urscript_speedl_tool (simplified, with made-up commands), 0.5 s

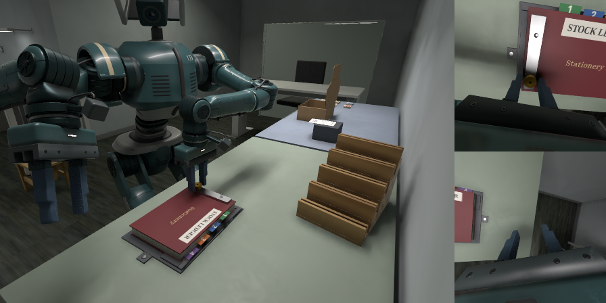R -234 226 306, 15 90 -42, -17 -39 -90, 46. L -78 355 607, 0 100 0, -63 0 -78, 32. Base. Camera 410, 1 39 92, 100 -1 0

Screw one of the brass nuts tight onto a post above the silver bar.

right: speedl(in_tool([0.000, 0.000, 0.000, 0.00, 0.00, 0.00]), a=5)
right: rq_move(149)
left: speedl(in_tool([-0.001, 0.001, 0.000, 0.00, 0.00, -1.27]), a=5)
left: rq_move(188)
set_base([0.000, 0.000, 0.000])
